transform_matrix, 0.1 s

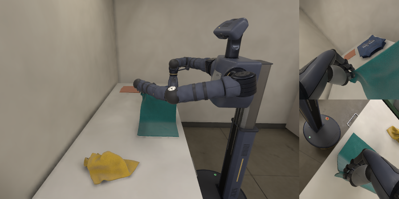R 334 -249 1048, 0 -50 -87, -1 87 -50, 0, tips 16 33 124, 22 48 125, 3 47 125, -13 47 122, -28 49 109. L 578 -249 1048, -1 -50 -87, -1 87 -50, 0, tips 17 -37 124, 22 -52 126, 3 -48 126, -13 -47 122, -27 -49 109. Base. Camera 479 995 1487, 4 -93 -38, -100 -4 0
right matrix: -1.000 -0.011 -0.002 0.334 -0.008 0.868 -0.496 -0.249 0.007 -0.496 -0.868 1.048; gripper: 0.000; thumb: 0.016 0.033 0.124; index: 0.022 0.048 0.125; middle: 0.003 0.047 0.125; ring: -0.013 0.047 0.122; little: -0.028 0.049 0.109
left matrix: -1.000 -0.006 -0.005 0.578 -0.003 0.867 -0.498 -0.249 0.008 -0.498 -0.867 1.048; gripper: 0.000; thumb: 0.017 -0.037 0.124; index: 0.022 -0.052 0.126; middle: 0.003 -0.048 0.126; ring: -0.013 -0.047 0.122; little: -0.027 -0.049 0.109
base: 0.000 0.000 0.000

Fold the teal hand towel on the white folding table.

right matrix: -1.000 -0.010 -0.003 0.334 -0.007 0.867 -0.498 -0.256 0.008 -0.498 -0.867 1.042; thumb: 0.021 0.078 0.099; index: 0.017 0.023 0.111; middle: 0.006 0.034 0.117
left matrix: -1.000 -0.006 -0.003 0.578 -0.003 0.867 -0.498 -0.255 0.006 -0.498 -0.867 1.041; thumb: 0.022 -0.082 0.098; index: 0.017 -0.023 0.111; middle: 0.006 -0.034 0.118; ring: -0.012 -0.048 0.122
